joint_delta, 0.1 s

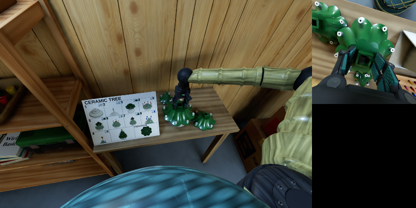R joints 85 67 77 114 80 74 61, 639 -365 149, 0 0 -100, 21 98 0, 56. Torso joints 742. Base. Head -19 49. Camera 124 -26 847, 62 -21 -76, -32 -95 0

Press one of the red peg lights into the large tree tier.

R500501500501500500500500 B500500500 E501500
